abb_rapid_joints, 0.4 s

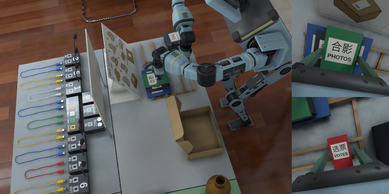R joints 134 13 -111 109 83 -71 96, 458 -14 808, 20 -1 -98, 2 -100 2, 82. L joints 125 17 -101 73 86 -75 59, 639 86 825, 20 0 -98, 2 -100 0, 110. Torso joints 330. Base. Camera 747 1270 2407, -1 -56 -83, -98 17 -10
T_ROB_R: MoveAbsJ [133.7,13.3,-110.8,109.3,82.8,-71.1,96.1], vmax, fine, tool0;
T_ROB_R: g_MoveTo 81.5;
T_ROB_L: MoveAbsJ [125.4,16.8,-101.3,73.5,85.9,-74.9,59.3], vmax, fine, tool0;
T_ROB_L: g_MoveTo 109.6;
Set_torso [329.9];
Set_base [0.0,0.0,0.0];

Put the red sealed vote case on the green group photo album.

T_ROB_R: MoveAbsJ [132.9,13.1,-111.3,109.0,81.8,-70.8,96.4], vmax, fine, tool0;
T_ROB_R: g_MoveTo 40.5;
T_ROB_L: MoveAbsJ [126.2,17.7,-100.5,74.1,86.7,-76.3,58.7], vmax, fine, tool0;
T_ROB_L: g_MoveTo 106.6;
